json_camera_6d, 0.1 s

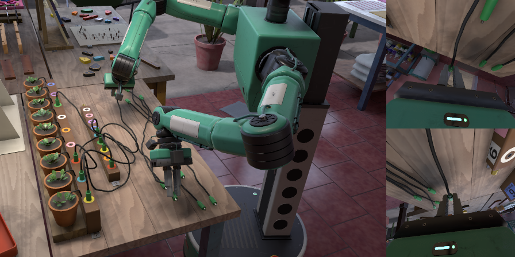R -312 -143 1548, -32 38 87, -93 4 -36, 12. L -54 177 1072, 8 99 -11, 85 -1 53, 12. Camera 803, 8 -84 -54
{"right": {"position": [-0.312, -0.143, 1.548], "rotation": [0.167, 0.924, -0.343, -0.932, 0.035, -0.360], "gripper": 0.012}, "left": {"position": [-0.054, 0.177, 1.072], "rotation": [-0.526, 0.137, 0.840, 0.847, -0.007, 0.531], "gripper": 0.012}}

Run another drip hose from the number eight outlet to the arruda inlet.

{"right": {"position": [-0.308, -0.156, 1.530], "rotation": [0.104, 0.873, -0.477, -0.947, -0.061, -0.316], "gripper": 0.000}, "left": {"position": [-0.062, 0.151, 1.064], "rotation": [-0.624, 0.070, 0.778, 0.781, 0.090, 0.618], "gripper": 0.000}}
